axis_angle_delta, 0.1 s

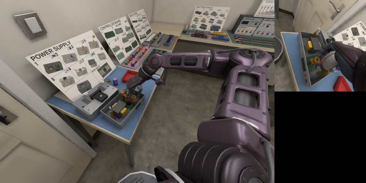R 429 -211 94, 0 -1 -100, 36 93 -1, 24, tips 13 21 104, 20 57 105, 4 57 105, -8 35 49, -18 34 43. Base. Head -31 46. Camera 120 -45 483, 60 -36 -72, -51 -86 0

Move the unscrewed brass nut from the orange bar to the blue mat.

position: -0.1 0.2 0.1; rotation: 0.01 0.00 -1.00 24.9; gripper: 2.4; thumb: 0.0 0.0 0.0; index: 0.0 0.1 0.0; middle: 0.0 0.0 0.0; ring: 0.0 -0.1 0.3; little: 0.0 -0.1 0.3
base: 0.0 0.0 0.0
